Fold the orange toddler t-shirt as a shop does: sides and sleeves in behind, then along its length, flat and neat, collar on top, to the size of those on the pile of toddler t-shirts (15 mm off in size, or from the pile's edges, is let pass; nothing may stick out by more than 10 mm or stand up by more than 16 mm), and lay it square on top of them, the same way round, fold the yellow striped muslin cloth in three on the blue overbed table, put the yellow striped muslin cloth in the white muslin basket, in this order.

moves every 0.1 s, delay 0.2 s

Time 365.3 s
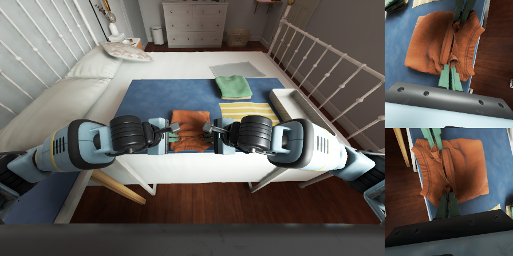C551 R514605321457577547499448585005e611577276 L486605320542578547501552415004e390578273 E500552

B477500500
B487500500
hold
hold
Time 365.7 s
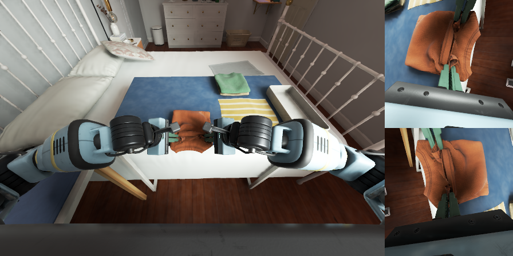C551 R514605321457577547499448585005e611578278 L486605321541577548501553415004e390578275 E500551

hold
hold
hold
L500501501
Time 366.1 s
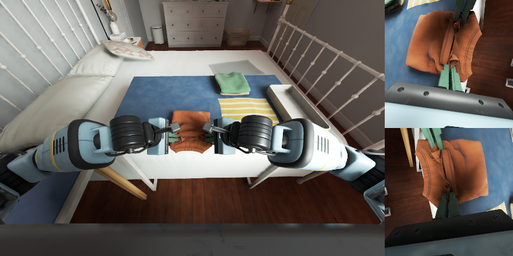C551 R514605321457578547499448585005e611577277 L486605321542578548501552415004e390578274 E500552

R500501500
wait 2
R500500500 L500500500
hold
R500499499500500500515 L500499499500500500516
R500497498501500500500 L500497498501500500500
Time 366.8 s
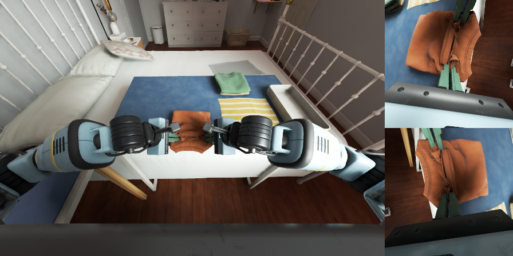C551 R514605321457578547499448585005e611577277 L486605320542578547501552415004e390578274 E500552

R500497495 L500497495
R500499493 L500499492
R500501490 L500501490
R500501489501500500500 L500501489501500500500
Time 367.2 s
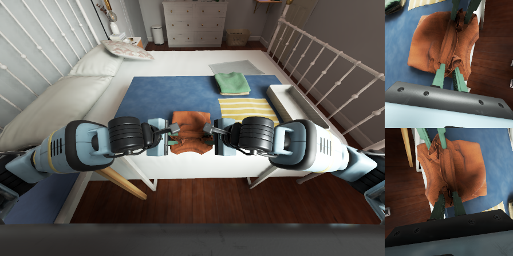C551 R514604319457577547499447585020e611577276 L486604318542577548501553415020e390578274 E500552

R500501489 L500501489
R500501488502500500500 L500501489502500500500
R500501489 L500501489
R500500489502500500500 L500501489502500500500
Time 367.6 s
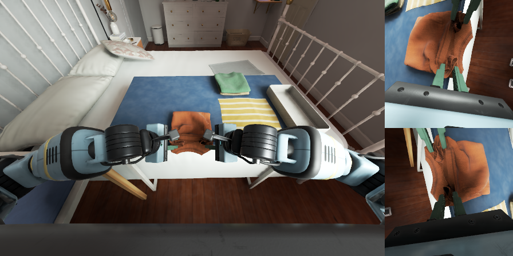C551 R514605314457576549499446584020e612579275 L486604314542576550501554416020e389579272 E500552

R500500490503500500500 L500501490503500500500
R500501490504500500500 L500500490504500500500
R499500491504500500500 L500500491504500500500
R499499492504500500500 L499500491504500500500
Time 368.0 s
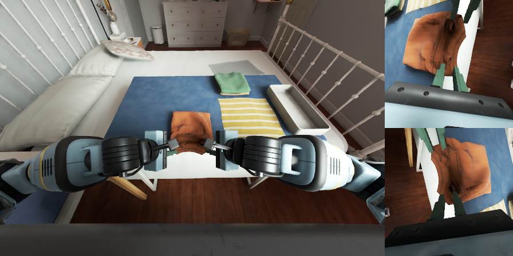C551 R514605309457574552499442582020e613581273 L486604309542574553501558418020e388581270 E500552

R498499493504500500500 L499499492504500500500
R498499493504500500500 L499499493504500500500
R498499493504500500500 L498499494504500500500
R499499494504500500500 L498499495503500500500
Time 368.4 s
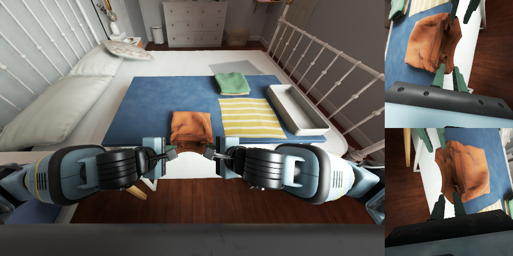C551 R513604306457571556499437578020e612583272 L486604305542570557501563422020e388583268 E500552

R499499496 L499500497502500500500
L500500498
hold
hold
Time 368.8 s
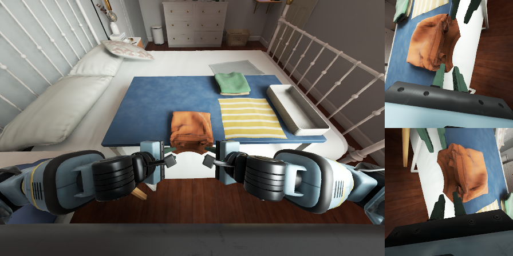C551 R513604304457568559499435576020e612584271 L485604304542568560501565424020e387583267 E500552

hold
R500492507498501500500 L501492507498500500500
R500484514496501500500 L502484514496500500500
R501481518495500500500 L502481519495500500500
R501483519494500500500e499481513 L502483520494500500500
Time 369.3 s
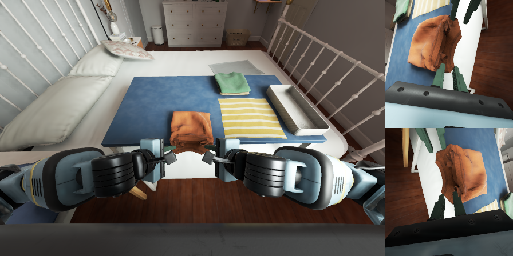C551 R513600307457570557500437577020e611581274 L486600307542570558501563423020e388581270 E500552

R501486521494500500500 L502485521494500500500
R501489524494500500500 L501488523495500500500
R501493527495500500500 L501493527495500500500e504488511
R500497530496500500500 L500498530495500500500
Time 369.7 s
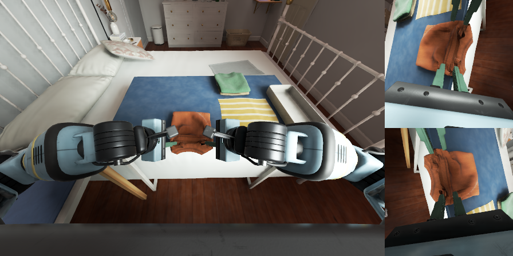C551 R513594316458575551500444583020e610575279 L486594316542575552501556417020e390576276 E500552

R500500534496500500500 L500500535496500500500
R500500537496500500500 L500500538496500500500
R500500538496500500500 L500500538496500500500
R500501536496500501500 L500500535497500499500
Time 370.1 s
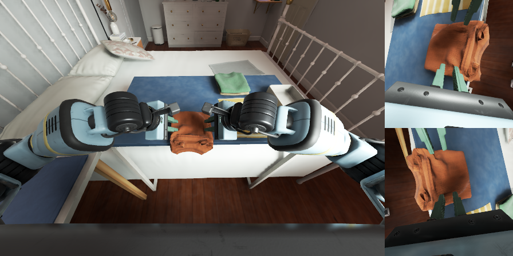C551 R513594331458578546500449586020e607572282 L486594331541579546500550414020e394572280 E500552

R501504531 L499504530498500499500
R500508526499500500500 L499508526499500500500
R500512519 L500511519
R500513512 L500513512
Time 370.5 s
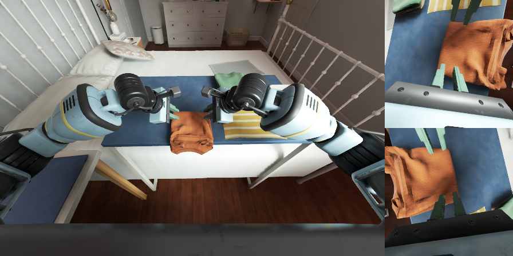C551 R513596345458580543500453588020e602571286 L486596345542580543501547412020e398571283 E500552

R501512502 L500512502500500500500
R500509493 L500509494
R500506489 L500506489
R500503487501500500500 L500504487501500500500
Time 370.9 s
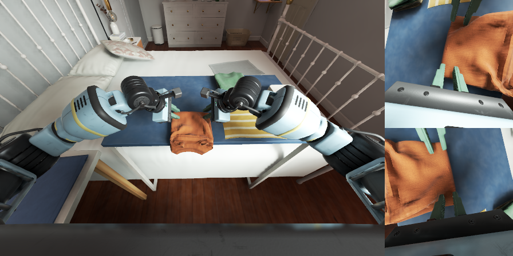C551 R513601347458580542500453588020e601573285 L486600347542580543500547412020e399573283 E500552

R500502486 L500502486
R500501484501500500500 L500501484501500500500
R500501483502500500500 L500501483502500500500
R500501482502500500500 L500501482502500500500
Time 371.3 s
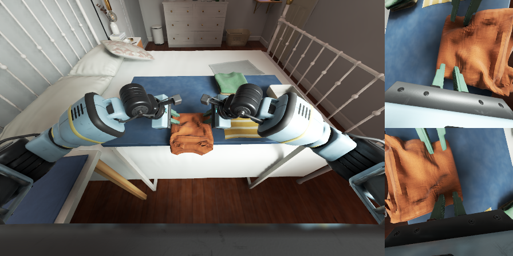C551 R513601341458579544500452588020e604574283 L486602340542579544501548412020e397574281 E500552

R500501483502500500500 L500500483502500500500
R500500484502500500500 L500500484502500500500
R500500484502500500500e506500496 L500501484502500500500
R500501485503500499500 L500501485502500500500
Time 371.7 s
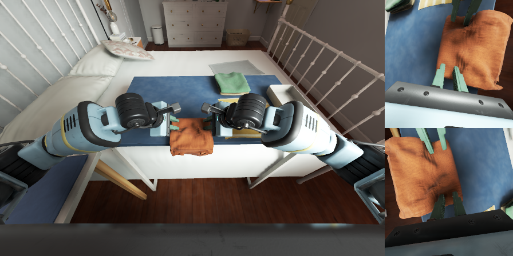C551 R513602333457578546500449586020e607576280 L486602333542578547501551414020e394576278 E500552

R500500485503500500500 L500501485503500501500
R500501485502500500500 L500501485503500501500
R500500486503500500500 L500500485503500500500
R500500486503500500500 L500500486503500500500
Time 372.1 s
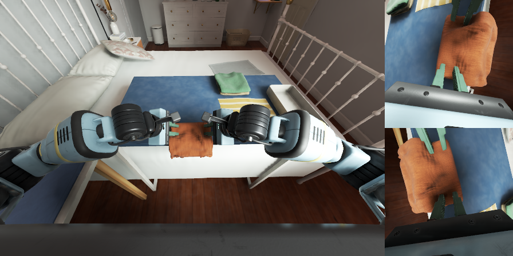C551 R513602326458576549500446584020e609577278 L486602326541576550500555416020e392578275 E500552

R500499486503500500500 L500500487503500500500e496500496
R500499487503500500500 L500499487503500500500
R500498488503500500500 L500498487503500500500
R500498487503500500500 L500498487503500500500
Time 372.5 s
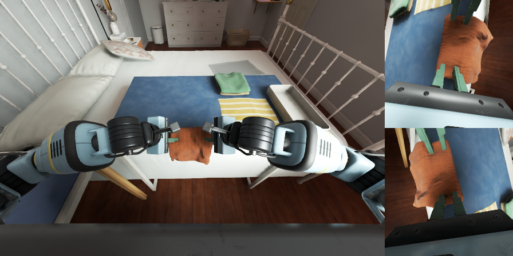C551 R513602320457573553500442581020e610578276 L486602320542574553500559419020e390578273 E500552

R500499487503500500500 L500498488503500500500
R500500487503500500500 L500500487503500500500
R499500486503500500500 L500501486503500500500
R499501486503500499500 L500501486502500500500
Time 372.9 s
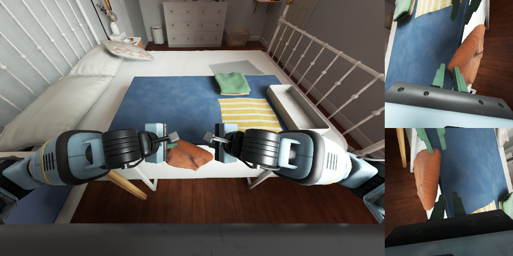C551 R514601315457571556500438578020e611580274 L486601314542571557500562422020e389580271 E500552

R500501486 L500501486502500500500
R500500486502500500500 L500501486503500500500
R500501486503500500500 L500501486503500501500
R500502487503500500500 L500501487502500501500
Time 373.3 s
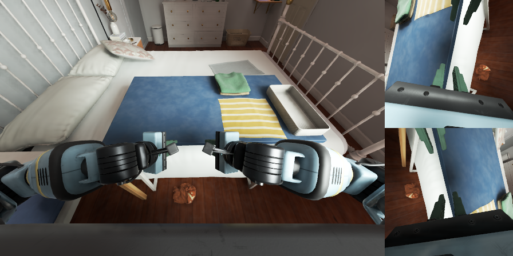C551 R514601308458569559500435576020e611582273 L486601308542569560501565424020e389582269 E500552

R500501492 L501501492501500500500
hold
L500500500
hold
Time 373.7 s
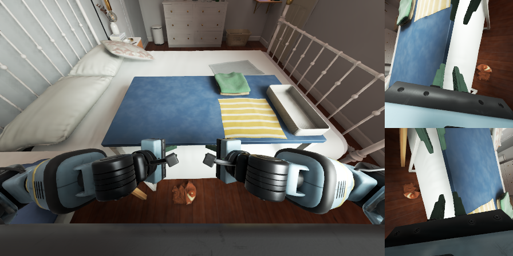C551 R514601305458567561500433574020e611584271 L486602304541568561500567426020e389584268 E500552

hold
hold
hold
hold
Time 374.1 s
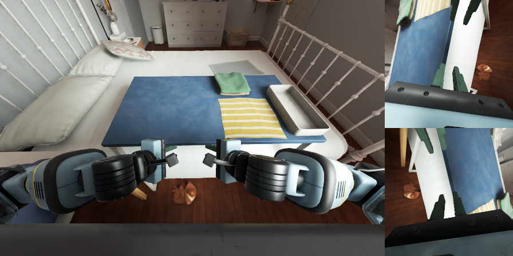C551 R514601305458567561500433574020e611584271 L486601304541568561500567426020e389584268 E500552

hold
hold
hold
hold
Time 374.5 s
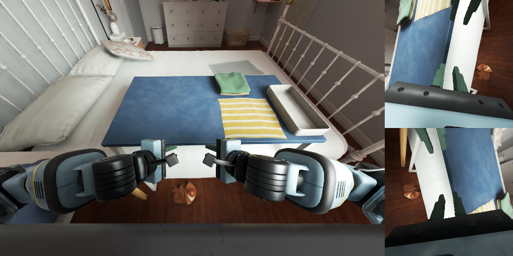C551 R514601305458567561500433574020e611584271 L486601304541568561500567426020e389584268 E500552

hold
B500498500
B500491500
B500483500
B500477500
B500475500
B500479500
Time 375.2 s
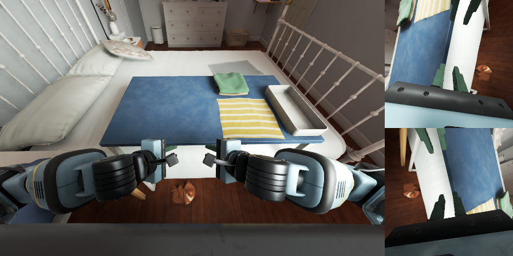C551 R514601305458567561500433574020e613584271 L486601304542568561500567426020e390584268 E500552

B500487500
hold
B500500500
B500500500
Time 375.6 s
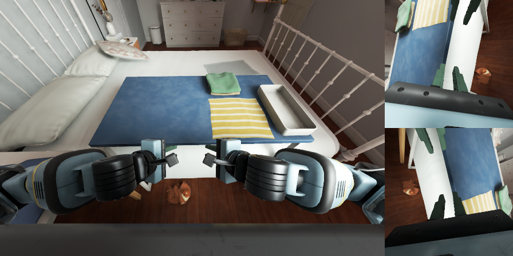C551 R513601305457567561500433574020e611584271 L486601304541568561500567426020e388584268 E500552

B500498500
B500496500
B500495500
B500494500
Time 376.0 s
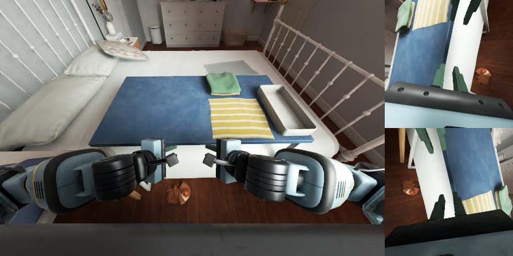C551 R514601305458567561500433574020e612584271 L486601304541568561500567426020e389584268 E500552

B500494500
B500493500
B500492500
B500492500
